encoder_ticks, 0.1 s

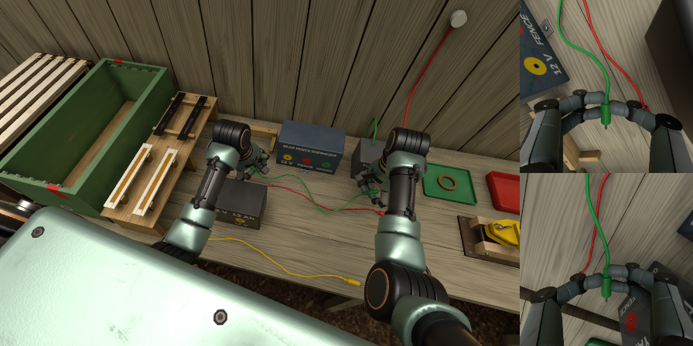R joints 29 -11 70 -10 -100 -34, 567 -149 43, 0 0 -100, 79 61 0, 5, tips 0 -12 128, 12 9 129, -12 11 130. L joints 8 -2 100 5 -92 -23, 521 199 45, 27 -13 -95, -87 39 -30, 5, tips 0 11 127, 12 -9 130, -12 -12 131. Torso joints 745. Base. Camera 119 26 713, 50 20 -84, 36 -93 0
2381,1921,2847,1936,912,1663,5,0,-12,128,12,9,129,-12,11,130,2141,2027,3183,2109,1002,1785,5,0,11,127,12,-9,130,-12,-12,131,745,0,0,2048

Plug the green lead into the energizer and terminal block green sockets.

2382,1920,2849,1935,908,1573,0,0,10,111,12,-10,117,-12,-10,117,2125,2003,3190,2139,1046,1694,0,0,-10,111,12,10,117,-12,10,117,745,0,0,2048
